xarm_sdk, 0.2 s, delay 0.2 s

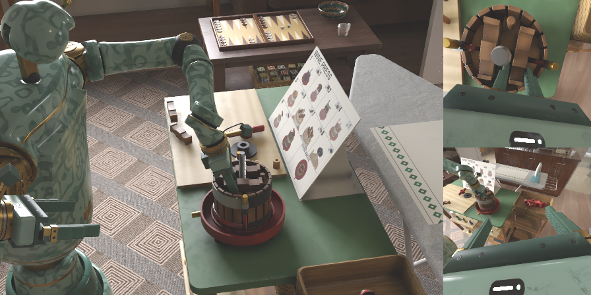R 298 -378 451, 77 51 -38, 61 -75 26, 110. L 521 80 158, 31 5 -95, 15 -99 0, 31. Base. Camera 636 -1129 1172, -9 80 -60, 100 10 -3
right.set_servo_cartesian([298.3, -378.5, 451.2, 146.2, -62.5, 70.2])
right.set_gripper_position(850)
left.set_servo_cartesian([520.8, 80.0, 158.1, -179.9, -18.2, 8.4])
left.set_gripper_position(239)
base.move(0.0, 0.0, 0.0)

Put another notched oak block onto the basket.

right.set_servo_cartesian([298.3, -378.6, 451.2, 146.2, -62.5, 70.2])
left.set_servo_cartesian([521.0, 79.1, 200.3, -179.9, -18.2, 8.4])
